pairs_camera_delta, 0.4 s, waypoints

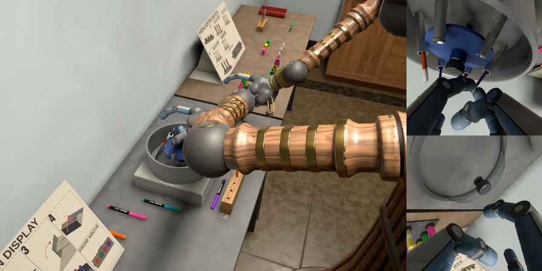R 153 -143 1518, -62 28 73, -59 -79 -19, 47, tips 0 31 133, 34 0 179, 0 97 179, -34 0 179. L -87 20 1255, -70 41 58, 46 89 -7, 47, tips 0 -30 133, 11 0 179, 0 -97 179, -10 0 178. Base. Camera 1829, 2 -76 -65

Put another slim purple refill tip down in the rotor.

R: position x=+0 y=+0 z=+0 grip=+1 thumb thumb_x=+0 thumb_y=+0 thumb_z=+0 index index_x=+0 index_y=+0 index_z=+0 middle middle_x=+0 middle_y=+0 middle_z=+0 ring ring_x=+0 ring_y=+0 ring_z=+0 | L: position x=+0 y=+2 z=+1 rotation rx=+0.0 ry=+0.1 rz=+0.0 grip=-1 thumb thumb_x=+0 thumb_y=-1 thumb_z=+0 index index_x=-1 index_y=+0 index_z=-1 middle middle_x=+0 middle_y=+0 middle_z=+0 ring ring_x=+1 ring_y=+0 ring_z=-1 | base forward=+0 left=+0 turn_left=+0.0
